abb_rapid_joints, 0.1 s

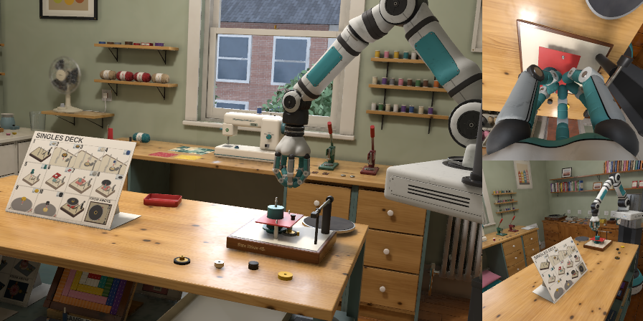R joints -12 32 105 0 42 -155, 575 107 186, 1 0 -100, -97 22 -1, 12, tips 0 -16 144, 12 -4 143, 8 11 143, -7 10 144, -13 -5 143. Torso joints 781. Base. Camera -570 1277 538, 75 -63 -17, -64 -77 5
MoveAbsJ [-11.8,31.7,105.4,-0.4,42.4,-155.1], vmax, fine, tool0;
g_MoveTo 12.0;
Set_thumb [0.0,-15.6,144.2];
Set_index [12.0,-4.4,143.3];
Set_middle [8.2,11.3,143.4];
Set_ring [-7.4,10.0,143.5];
Set_little [-13.1,-4.8,143.3];
Set_torso [781.1];
Set_base [0.0,0.0,0.0];

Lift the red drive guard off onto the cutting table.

MoveAbsJ [-15.0,27.6,111.0,-0.2,41.4,-155.6], vmax, fine, tool0;
g_MoveTo 23.6;
Set_thumb [0.0,-19.8,146.4];
Set_index [19.3,-6.3,146.6];
Set_middle [11.8,16.3,146.4];
Set_ring [-11.8,15.8,146.7];
Set_little [-19.2,-6.4,146.6];
Set_base [0.2,0.0,0.0];
